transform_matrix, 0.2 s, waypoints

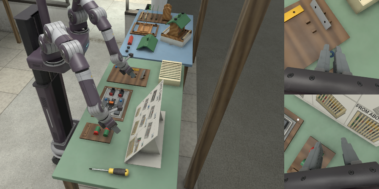R 465 -420 115, 30 30 -91, 70 -72 0, 44. L 456 86 101, 39 42 -82, 73 -69 0, 14. Base. Camera 701 -1195 1074, -10 74 -66, 98 17 5
right matrix: 0.649 0.698 0.303 0.465 0.632 -0.716 0.296 -0.420 0.423 -0.001 -0.906 0.115; gripper: 0.044
left matrix: 0.564 0.728 0.389 0.456 0.598 -0.685 0.416 0.086 0.569 -0.002 -0.822 0.101; gripper: 0.014
base: 0.000 0.000 0.000

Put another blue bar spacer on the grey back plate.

right matrix: 0.649 0.698 0.303 0.465 0.633 -0.716 0.296 -0.420 0.423 0.000 -0.906 0.115; gripper: 0.045
left matrix: 0.700 0.533 0.475 0.449 0.440 -0.846 0.301 0.026 0.562 -0.002 -0.827 0.105; gripper: 0.010
